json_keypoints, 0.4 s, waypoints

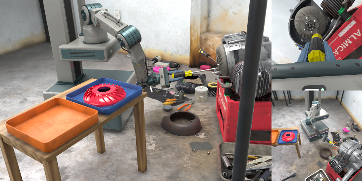R 576 -48 333, 97 13 18, 22 -67 -71, 31. Base. Camera 745 -1589 952, -25 87 -42, 97 25 -6
{"arm": {"points": [458.7, -63.4, 310.8, 570.0, -30.7, 350.8, 581.3, -65.0, 314.8]}, "base": [0.0, 0.0, 0.000]}

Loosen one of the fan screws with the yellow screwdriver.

{"arm": {"points": [446.3, -64.4, 308.6, 558.7, -35.1, 345.1, 567.8, -62.7, 316.1]}, "base": [0.1, 0.0, 0.000]}
